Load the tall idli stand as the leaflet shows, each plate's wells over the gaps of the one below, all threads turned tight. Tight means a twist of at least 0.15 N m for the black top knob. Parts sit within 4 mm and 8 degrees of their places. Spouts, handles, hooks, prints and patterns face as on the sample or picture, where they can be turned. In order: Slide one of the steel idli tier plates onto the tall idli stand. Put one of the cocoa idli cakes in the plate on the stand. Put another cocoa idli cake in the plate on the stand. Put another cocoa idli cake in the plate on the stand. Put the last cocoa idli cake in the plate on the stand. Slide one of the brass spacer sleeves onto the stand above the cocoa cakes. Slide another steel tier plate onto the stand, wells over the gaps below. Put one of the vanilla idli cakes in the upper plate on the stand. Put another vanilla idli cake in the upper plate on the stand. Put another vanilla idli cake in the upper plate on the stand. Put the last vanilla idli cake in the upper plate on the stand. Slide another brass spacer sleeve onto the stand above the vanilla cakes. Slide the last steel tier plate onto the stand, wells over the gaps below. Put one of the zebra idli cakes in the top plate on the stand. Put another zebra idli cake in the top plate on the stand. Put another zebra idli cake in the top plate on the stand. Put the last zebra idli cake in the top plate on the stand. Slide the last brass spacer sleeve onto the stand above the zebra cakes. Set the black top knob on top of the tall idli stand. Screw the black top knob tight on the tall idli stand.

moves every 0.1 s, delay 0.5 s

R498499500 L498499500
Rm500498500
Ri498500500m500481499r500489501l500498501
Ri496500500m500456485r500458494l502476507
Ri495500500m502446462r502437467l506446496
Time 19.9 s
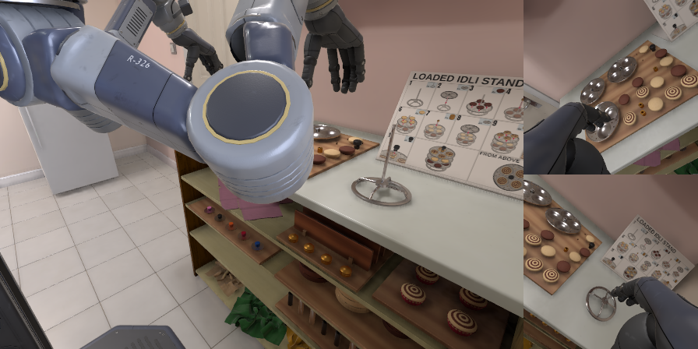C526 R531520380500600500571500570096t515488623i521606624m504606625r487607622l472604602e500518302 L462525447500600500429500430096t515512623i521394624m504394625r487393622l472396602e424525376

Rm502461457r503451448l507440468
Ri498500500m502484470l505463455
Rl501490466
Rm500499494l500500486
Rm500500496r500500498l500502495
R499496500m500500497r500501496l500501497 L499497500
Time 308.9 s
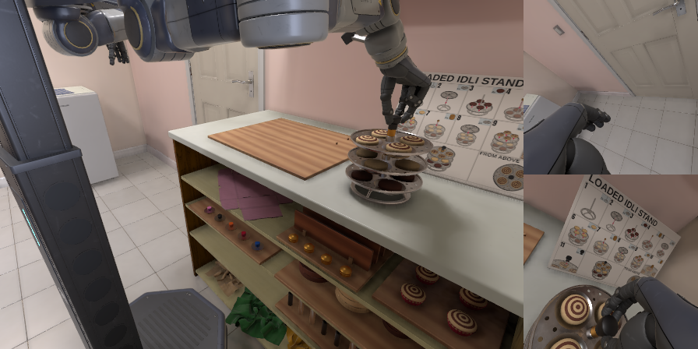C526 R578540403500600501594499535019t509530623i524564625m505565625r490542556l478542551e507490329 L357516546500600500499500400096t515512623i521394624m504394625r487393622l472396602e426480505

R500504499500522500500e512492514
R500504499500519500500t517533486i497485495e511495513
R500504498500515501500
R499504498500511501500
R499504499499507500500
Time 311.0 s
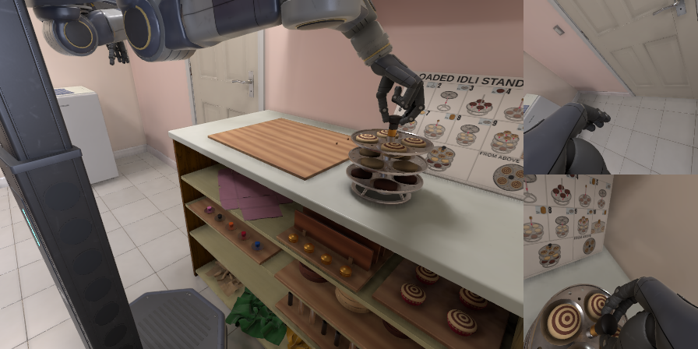C526 R578540403501600501591500458019t511531623i525565625m505565624r489543556l478542551e519485342 L357517546500600500499500400096t515512623i521394624m504394625r487393622l472396602e426480505

R499507498500506501500t520532485i495482493
R499507498500509501500
R499507499500513501500
R499507499500515501500
R499507499500513501500
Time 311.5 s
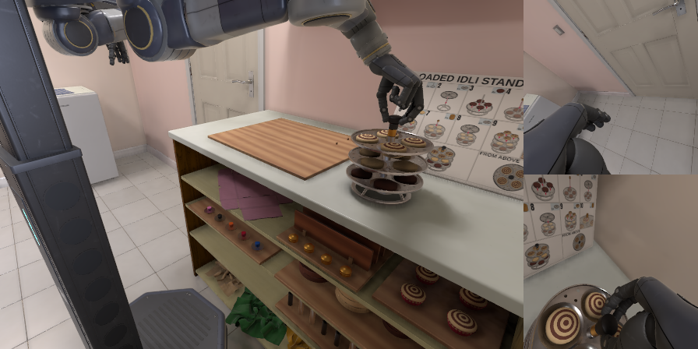C526 R578540403501600500586499449019t510531623i525564624m505565625r489543556l478542551e521484346 L357517546500600500499500400096t515512623i521394624m504394625r487393622l472396602e426480505

R499507498500510501500
R499507498500507501500
hold
hold
R499506498t513525491i498486496m501488496
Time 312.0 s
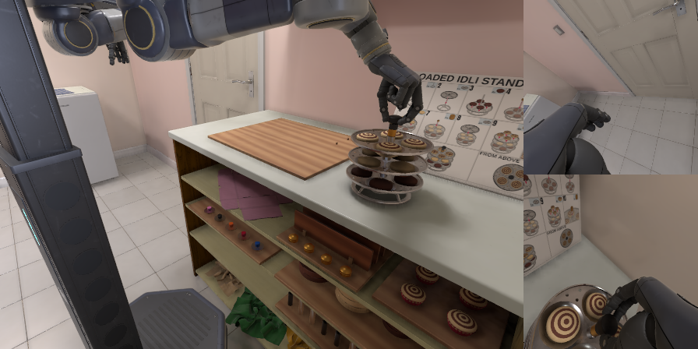C526 R578540403501600500577499437019t512531623i523565625m505565624r489543556l478542551e523485349 L357517546500600500499500400096t515512623i521394624m504394625r487393622l472396602e426480505

R499504498t505509498i499495499m500496499
R499503499t498499500i500501500m500501500
R499502499t498498500i499502500m499502500
R499500499t500497500i499503500m500503500
R499498499t500497500i500503500m500504500
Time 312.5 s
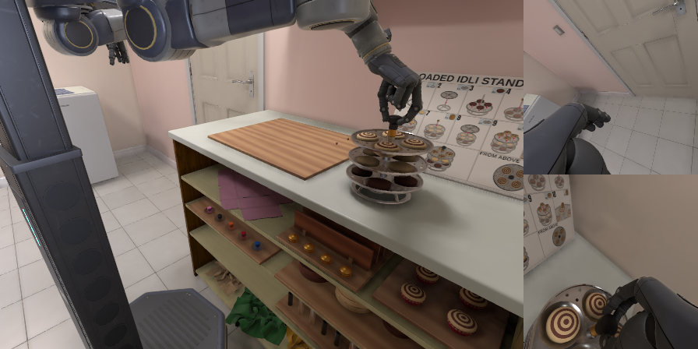C526 R578540403501600500572499431020t513531624i523566625m505565624r489543556l478542551e524485351 L357517546500600500499500400096t515512623i521394624m504394625r487393622l472396602e426480505

Rt502486500i500512500m501512500r500498503l500498504
R498497499t503479500i500520500m501519500r500498506l500499503
R498491499t503481500i500517500m501517500r500500505l501498506e499493500
R498483500t502489500i500509500r500500503l501500503e499489502
R494473504r500500502l500500503e499486504
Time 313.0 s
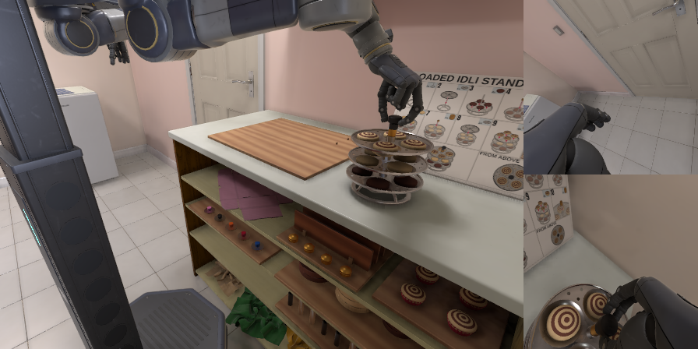C526 R578540403500600500571500430026t511527624i523569625m504568625r489543556l478542551e524485351 L358516546500600500499500400096t515512623i521394624m504394625r487393622l472396602e426480505

R488468511r500500502l500500502e502491508
R477479521r500500502e506497514
R468494531r500500502l501500501e509501520
R464504535l501500501e510502524
R463508536r500499501e511505529
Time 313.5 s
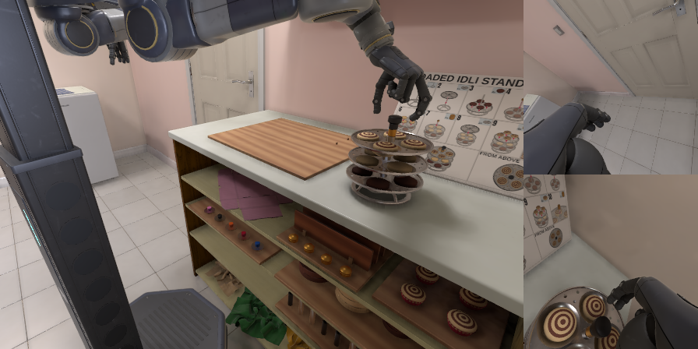C526 R578535403500600500571500429069t515505624i524589625m506589625r490541562l478540557e524482351 L358516546500600500499500400096t515512623i521394624m504394625r487393622l472396602e426480505

R463511534e511508532
R464514533r500499501e509506533
R465518533e508505535
R466519532e505499538
R466521532e502493539
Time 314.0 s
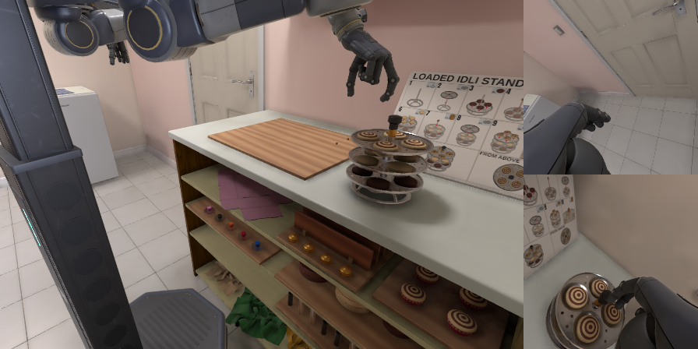C526 R564529418500600500571500429070t515504624i524589625m506589625r490541565l479540559e527480359 L358516546500600500499500400096t515512623i521394624m504394625r487393622l472396602e426480505

R467522532e499489541
R467523531e495485544
R468523530e491484546
R471521527e489488544
R474518524e488492540
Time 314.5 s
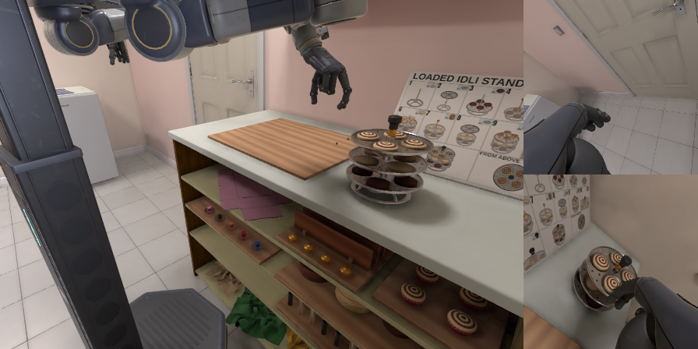C526 R545538437500600500571500429070t515504624i524589625m506589625r490540566l479540559e532482377 L358516546500600500499500400096t515512623i521394624m504394625r487393622l472396602e426480505

R480514517e491499529
R488509511
R494504504
R498501500
hold
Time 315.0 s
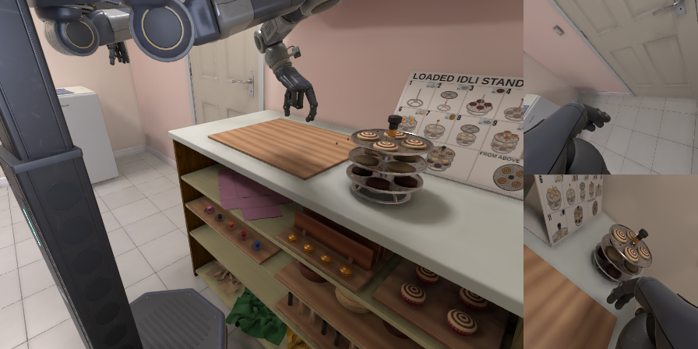C526 R528551454500600500571499429070t515504624i524589625m506589625r490540566l479540559e529475401 L358516546500600500499500400096t515512623i521394624m504394625r487393622l472396602e426480505

hold
hold
hold
hold
R501500498
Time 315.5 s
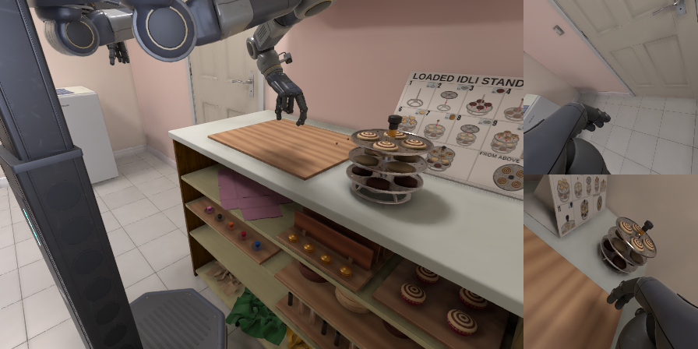C526 R524554458500600500571500429070t515504624i524589625m506589625r490540566l479540559e526475410 L358516546500600500499500400096t515512623i521394624m504394625r487393622l472396602e426480505

hold
hold
hold
hold
hold
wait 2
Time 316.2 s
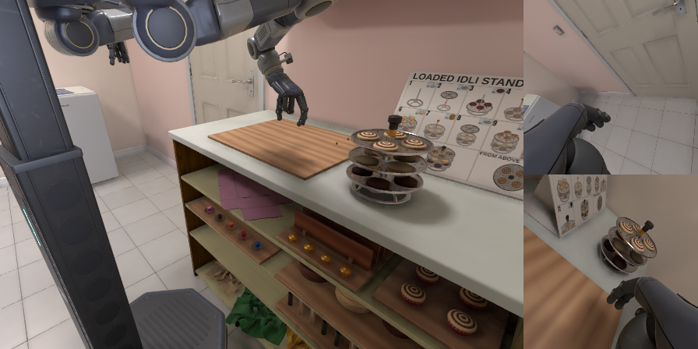C526 R524554458500600500571500429070t515504624i524589625m506589625r490540566l479540559e526475409 L358516546500600500499500400096t515512623i521394624m504394625r487393622l472396602e426480505

hold
hold
hold
hold
hold
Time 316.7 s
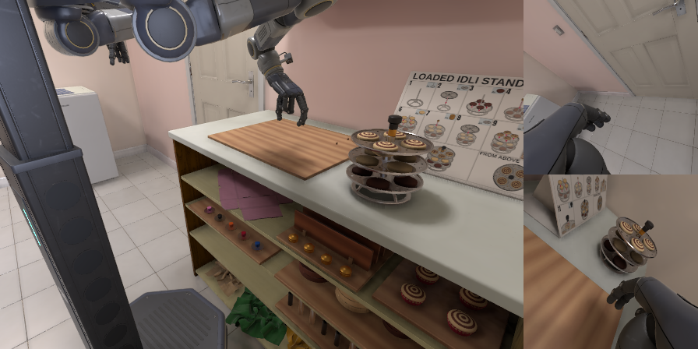C526 R524555458500600500571500429070t515504624i524589625m506589625r490540566l479540559e526475409 L358516546500600500499500400096t515512623i521394624m504394625r487393622l472396602e426480505

hold
hold
hold
hold
hold
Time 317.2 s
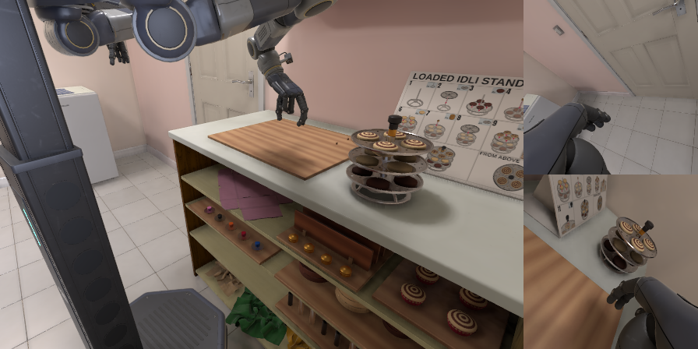C526 R524555458500600500571500429070t515504624i524589625m506589625r490540566l479540559e526475409 L358516546500600500499500400096t515512623i521394624m504394625r487393622l472396602e426480505

done
